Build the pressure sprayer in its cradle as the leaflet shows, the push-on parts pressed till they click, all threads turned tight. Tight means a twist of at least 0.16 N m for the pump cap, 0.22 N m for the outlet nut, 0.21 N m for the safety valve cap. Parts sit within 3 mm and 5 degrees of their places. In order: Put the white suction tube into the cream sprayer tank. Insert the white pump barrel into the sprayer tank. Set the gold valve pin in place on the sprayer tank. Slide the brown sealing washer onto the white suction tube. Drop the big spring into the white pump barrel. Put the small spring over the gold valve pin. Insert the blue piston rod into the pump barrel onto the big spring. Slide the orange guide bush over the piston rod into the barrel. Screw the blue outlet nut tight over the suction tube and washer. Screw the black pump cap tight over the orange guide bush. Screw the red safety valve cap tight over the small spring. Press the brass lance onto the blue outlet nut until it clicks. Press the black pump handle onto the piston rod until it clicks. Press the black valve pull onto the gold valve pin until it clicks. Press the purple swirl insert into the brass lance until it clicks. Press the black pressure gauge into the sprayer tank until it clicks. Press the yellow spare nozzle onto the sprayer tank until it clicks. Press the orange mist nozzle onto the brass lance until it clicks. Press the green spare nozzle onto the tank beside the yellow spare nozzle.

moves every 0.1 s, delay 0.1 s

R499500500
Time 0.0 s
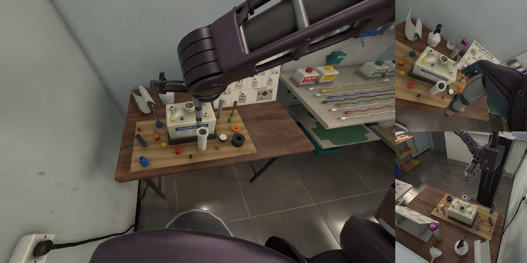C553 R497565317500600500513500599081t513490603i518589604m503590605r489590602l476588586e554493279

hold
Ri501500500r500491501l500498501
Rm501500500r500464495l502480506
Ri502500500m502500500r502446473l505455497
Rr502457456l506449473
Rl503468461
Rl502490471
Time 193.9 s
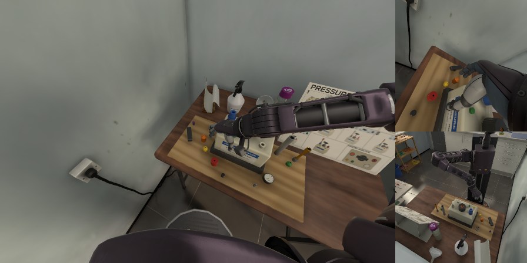C553 R515604314500600500425500566070t512498604i520581606m506581605r492534555l482533550e590532281

R496524498500482500500e500520506
R497538498500489500500e501535507
R498550498
R499555498
R499546499
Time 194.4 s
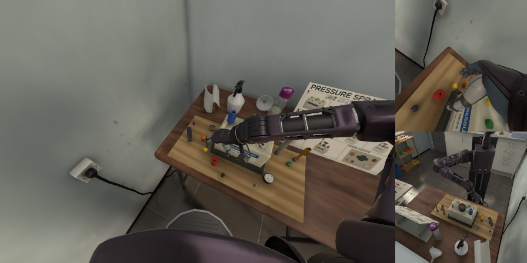C553 R513621314500600500413500550070t512498604i520581606m506581605r492534555l482533550e590548284

R499528499
R499511499
hold
hold
hold
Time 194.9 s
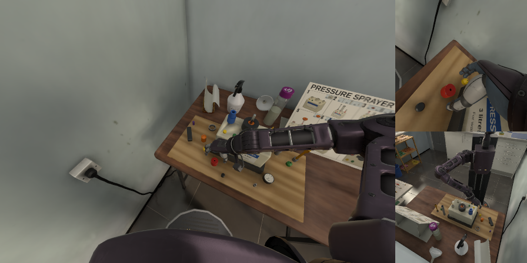C553 R513631313500600500413500550070t512498604i520581606m506581605r492534555l482533550e589554285

R499499500
R499499501
R499499501
R499499501
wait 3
Rt500512500i500489500m500488500
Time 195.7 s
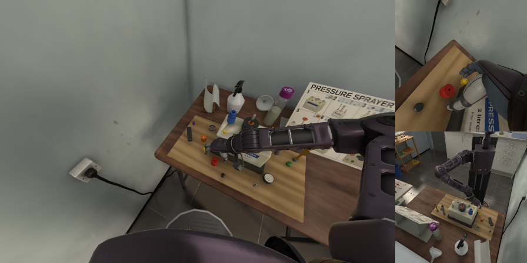C553 R513631314500600500413500550070t512498604i520581606m506581605r492534555l482533550e589554285

R499501499
R499511498i500491500m500494500
R499521497500499500500t500506500i500499500m500498500
R499526497t500501500i500498500m500498500
R499524499t501508499i500496499m500494499r500500499
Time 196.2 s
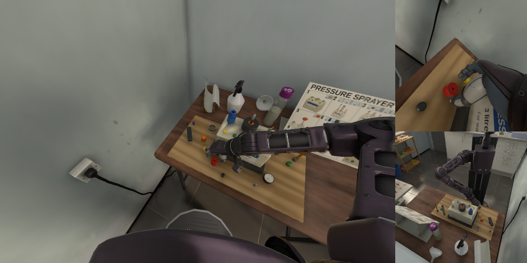C553 R513636313500600500413500550047t512511605i520570606m506570606r492534555l482533550e589557285

R499515499t500499500i500501500m500499500r500499500
Ri501500500
Ri500501500
R499500500
hold
Rt500505500i500495500m500495500
R499500500500500499500
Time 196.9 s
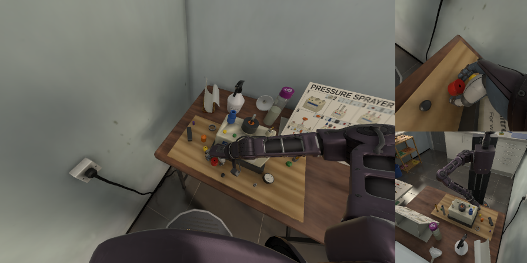C553 R513641313500600500413500549046t512510605i520569605m506569606r492533555l482533550e588562285

Rt500505500i500495500m500494500
Rt500504500i500495500m500494500
Rt500504500i500495500m500494500
R500499500t500504500i500495500m500494500
Rt500504500i500495500m500494500
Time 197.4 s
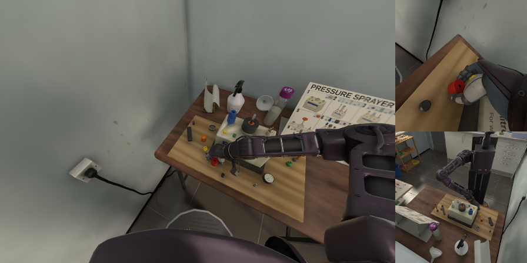C553 R513641313501600500413501549030t513517605i520560605m506559606r492533555l482533550e587562285

Rt500500499i500495500m500496500
Rt500503499i500499500m500498499
Rt501512498i500497499m499496498r500501499l500500499
R499494499t502519496i499494498m499493497r500500497l501500498
R499483499t502520495i499492497m499491496
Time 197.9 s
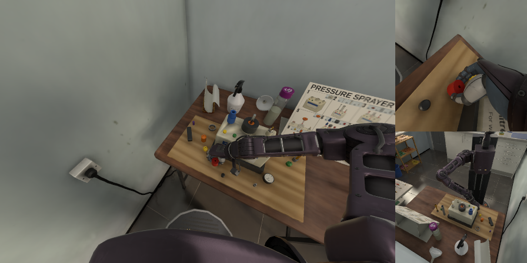C553 R513641314501600500413501549026t513519604i520558605m505557606r492534555l482533549e588561285

R499468500t501519495i499490497m500490496r500500498l501500498
R498454500t501518495r500500498l500500498e505461500
R498443500t500513497i499493499m500493498r500500498
R498438499t500514497r500500498l500500498
R501438500500501500500t501516496i498492498m500492497r500500498
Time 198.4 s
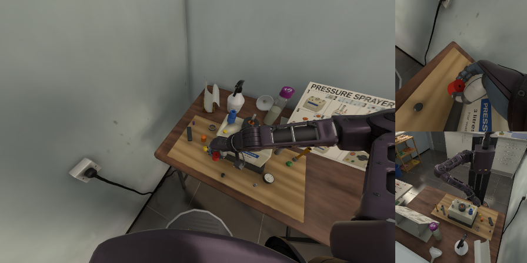C553 R513622314501600500413500549025t513519604i520557605m505556605r492533551l482533546e590543284

R506439502500502500500t501518495i498491497m500490496r500500498l500501498e511460481
R517444505500504500500r500501498
R530451508500504500500l500501498
R540460512499505500500i499491498r500501499
R547468515499505500500
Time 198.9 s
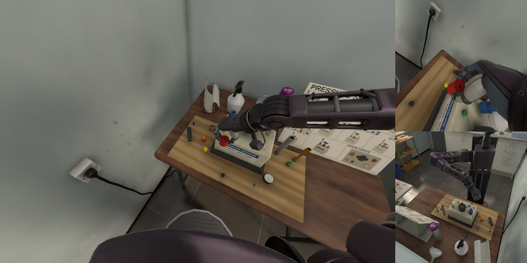C553 R520597316501600501415500553025t512519604i520557605m505556605r492534549l482534544e595530274

R552474516499505500500
R555480516500504500500r500501499l500501500
R556483517500504500500
R557486518500505499500e510508480
R554497517500505499500e507507485
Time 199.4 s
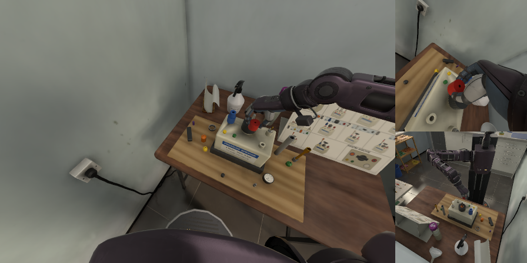C553 R545585323500600500420500559025t512519604i520557605m505556605r492535548l482535543e604533259

R549514515500505499500
R537529511500504499500
R521536507500504499500
R507529503
R501516500
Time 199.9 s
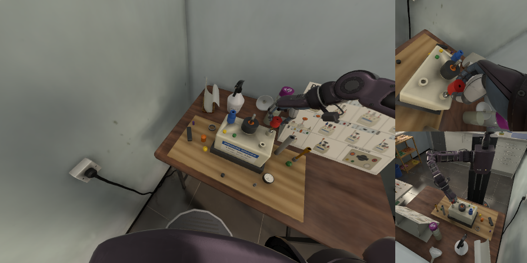C553 R566592330500600500424500565025t512519604i520557605m505556605r492535547l482535543e607538255

hold
hold
hold
hold
R499501500500501501500
R499503500
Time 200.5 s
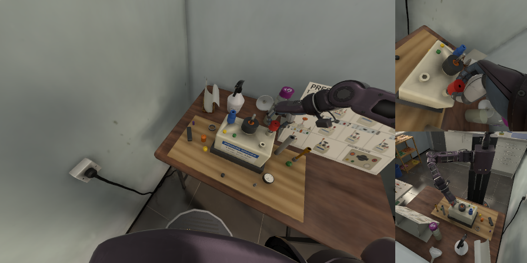C553 R566596330500600500425500566025t512519604i520557605m505556605r492535547l482535543e607540255

R499505500
R498506500
R498506500
R499506499
R499506499
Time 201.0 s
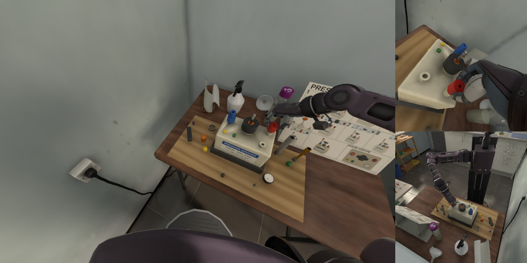C553 R566599330500600500425500567025t512519604i520557605m505556605r492535547l482535543e607541255

R499506499
R499506500
R499505500
hold
R499501499
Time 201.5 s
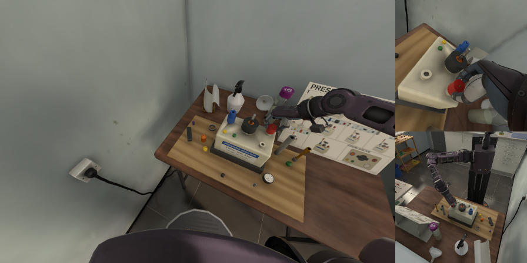C553 R566602330499600500426500567025t512519604i520557605m505556605r492535547l482535543e607542256

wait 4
R499501499
hold
hold
hold
Rt502519495i499490497m500491497r499501499
hold
hold
R499501498500504500500
R499501498500520499500
R499501498499539499500
R499501498499551500500
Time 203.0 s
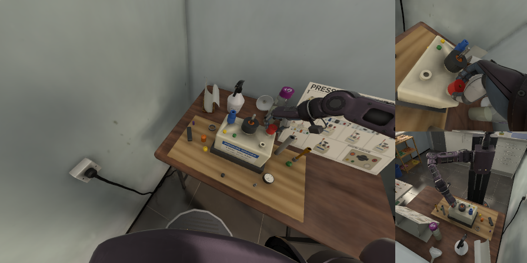C553 R566602330500600500437500578024t511520604i521557605m506557605r491536547l482535543e608540253

R499501499500554500500
R499500499501556500500
R499501499501556500500t505517495i498490497
R499501499501556500500
R499501499500556500500
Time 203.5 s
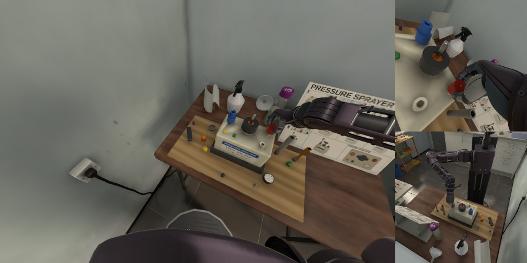C553 R567602330500600499511501599024t511520604i521557605m506557606r491536547l482535543e606540256

R498501499500556500500
R497501499500554500500
R498501499499555499500
R499500499499556499500
R499500499499556499500
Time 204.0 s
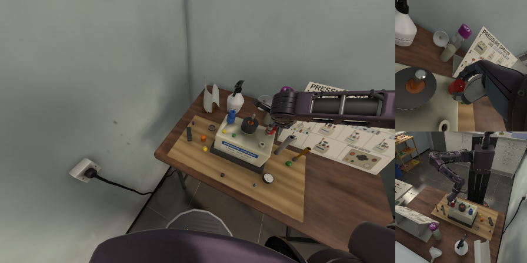C553 R566602330499600500589501545025t513520604i520558605m506557605r491536547l482535543e587524281

R499500499500552499500
R499499499500536499500
hold
hold
hold
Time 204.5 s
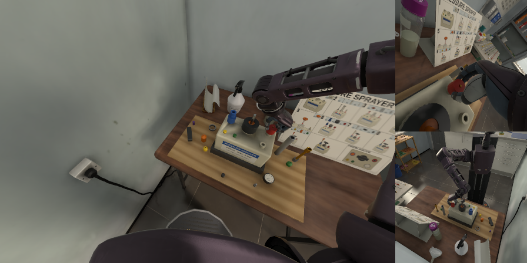C553 R567602329500600500599500488025t513520604i520557605m506556605r491536547l482535543e575519288

R498500500500500500500t501509498i499495499m500495499e495495501
R498500501t500501500i500501500m500501500e493494502
Rt500498500i500502500m500502500e495495501
R498500500500497500500t500496500i500504500m500504500
R499500500500479500500
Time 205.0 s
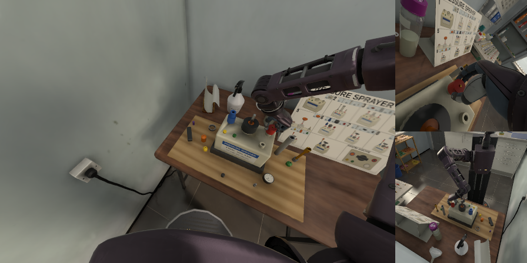C553 R567602330500600500599500488028t513519604i521559605m506558606r491536547l482535543e573517289

R499500500500460500500t500498500e522497482
R499499499501447500500
R499499499501444501500m500502499r500499502l500499502e541507467
R498499498500444501500r500499503l501498503e551522460
R498500499500444500500r500498506l501498505e557538453
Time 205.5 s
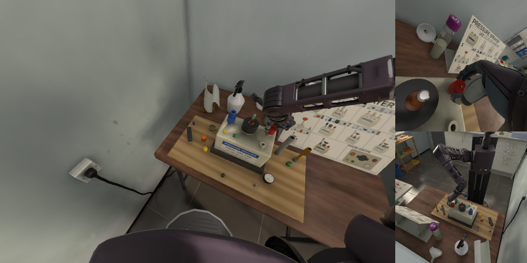C553 R567602330500600500587500549034t513516604i520562605m506561606r491536547l481535543e584517280

R499500499501444500500l500500503e553546448
R500500500501444500500r500500503l500500503e544548448
R500499500501445500500r500500502e532544454
R501499500501447500500
R501500499501450501500r500500502l501500501
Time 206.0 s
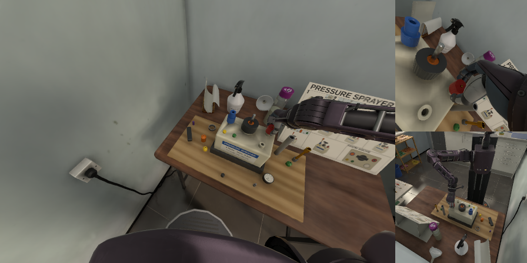C553 R566603330500600499514501599034t513516604i520562605m506563605r491534553l482533549e605536258

R500499500501454501500e504508490
R500499501501456500500e502513498
R499499501501456500500e501519503
R499500500500456500500
R498499499501467500500
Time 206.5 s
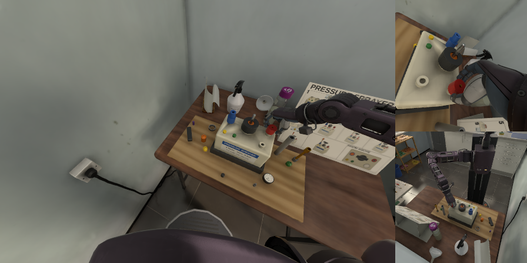C553 R566602330500600500435500576034t513516604i520562605m506563605r491534555l482533550e608544254

R498499500501483500500
hold
hold
hold
Rt500504500i499496500m500496500
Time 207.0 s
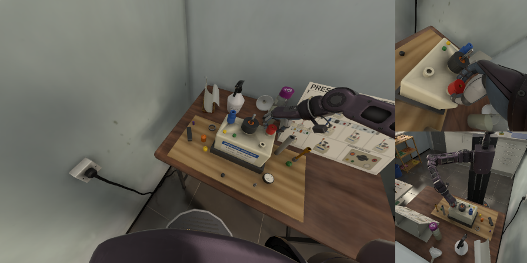C553 R566602330500600500420499560034t513516604i520562605m506563605r491534555l482533550e607545256

hold
R499499499499501500500t500504500i500496500m500496500
Rt500499500m500496500
Ri500501500m500496500
R499500499500502499500t500504500i499498500m499499500
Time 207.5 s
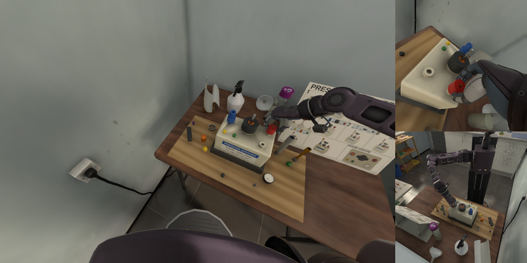C553 R566602330500600500420500560029t513517604i520559605m506558605r491534555l482533550e607545256

R500500499500517499500t501512498i499495499m499496498r500500498l500500499
R500500499500533499500t501513498i499493499m499495498l500500498
R499500499500544500500t501509498i500494499r500500498
R498500499500547500500t501510497i499493498r500500498l501500498e503502492
R499500499500548500500t502512497i499492498m500493498r500500498l501500498
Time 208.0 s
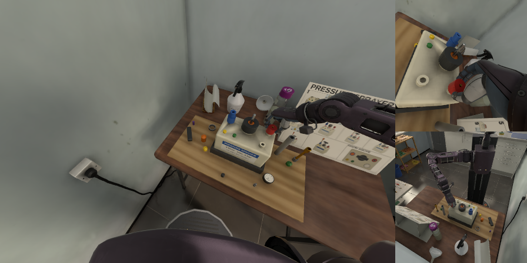C553 R567603330500600499459501591026t511520604i520559605m505558605r491534553l482533548e608544252

R499500500500552500500t503514496i499491497m500492497r500500498
R499500500501555500500t503515496i499491498r500500498l500500498
R499500500501557499500r500500498e488496531
R498500500500557499500r500500498l500500498e481484541
R497500500499557500500r500501498e469464550
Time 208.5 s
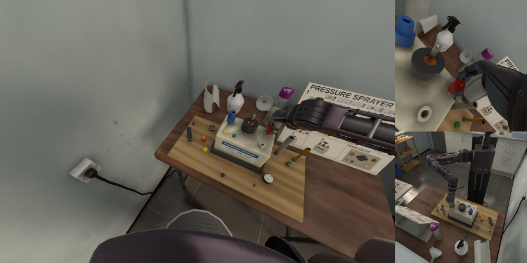C553 R566603330499600500545500589025t512521604i520558605m505558605r492534550l482533545e604543263

R498500500499557500500e456446553
R499500500499557499500e446442551
R500499499499558498500t505515497r500501498l500501499e441452546
R500499499499559498500e444467538
R500499499499552499500e453480529
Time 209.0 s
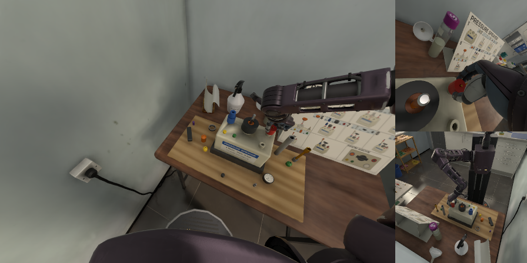C553 R567603330500600500599500517025t512520604i520558605m505557604r492535547l482534543e582521285

R499499500500533499500
hold
Rt503515496m500494498r500501500l500501500
Rt502511497i499494498m500496499
Rt502510497m500497499
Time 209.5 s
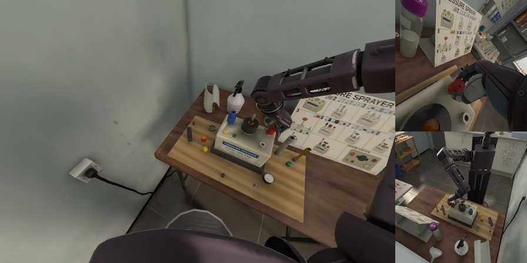C553 R567603330500600500599500488025t513520604i520558605m505557605r492536547l482535543e574519289

R499499499499498500500t501504499i499497499m500498499
R499499499500496500500t500499500i500500501m500500499r500499500l500499500e497495499
R499499499500494500500t500498500i500502500m500502500e497494498
R498499500500493500500t500497500i500504500m500504500
R498499500499484501500
R499500500500471501500m500502500
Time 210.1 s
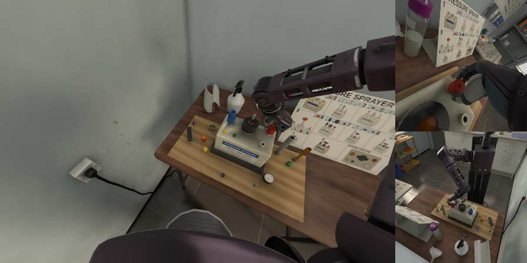C553 R567602330500600500600500495030t513517604i520560605m505560605r492535547l481534543e574517288

R500500499500458501500r500500501l500500502e528500479
R499499498501449500500r500499505l501499503e538506471
R498499499500445501500m500501500r500500504l501499505e549520463
R498500499501444501500m500501501r500499503e555535455
R499500500501444501500r500500502l500500503e554546450
